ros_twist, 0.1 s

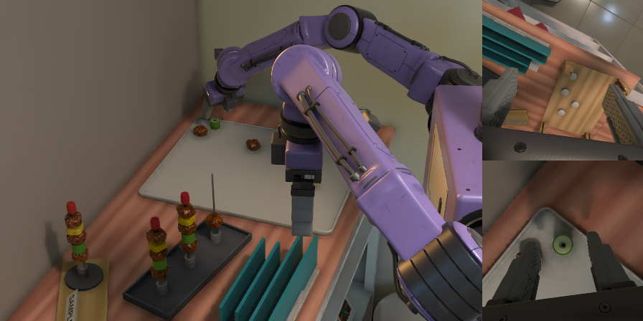R 600 -675 65, 30 -45 -84, -83 -56 1, 53. L 342 164 402, 0 0 -100, 0 100 0, 94. Base. Camera 313 1070 1089, 11 -82 -56, -99 -11 -3

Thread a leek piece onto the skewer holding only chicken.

right_twist: {linear: {x: -0.001, y: -0.004, z: -0.002}, angular: {x: 0.00, y: 0.00, z: 0.00}}
right_gripper: {position: 0.053}
left_twist: {linear: {x: 0.000, y: 0.000, z: 0.000}, angular: {x: 0.00, y: 0.00, z: 0.00}}
left_gripper: {position: 0.094}
cmd_vel: {linear: {x: 0.000, y: 0.000}, angular: {z: 0.00}}
